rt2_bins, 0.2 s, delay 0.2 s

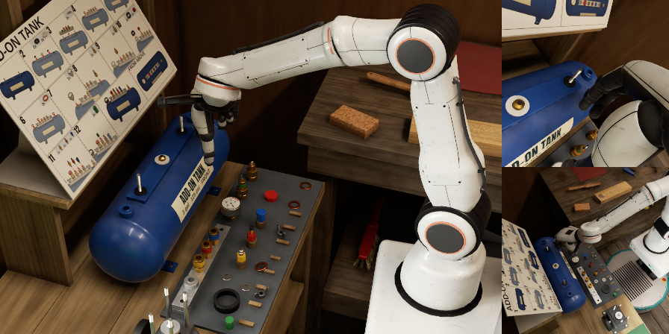R 601 -222 225, 0 -1 -100, 36 -93 1, 78, tips 21 19 177, 33 119 178, 9 118 178, -14 57 94, -31 56 84. Base. Camera 187 1088 1263, 18 -76 -63, -97 -24 1

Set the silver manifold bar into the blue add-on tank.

0 117 144 122 129 127 139 166 128 133 128 128 122 128 128 122 128 128 128 128 128 128 128 128 128 128
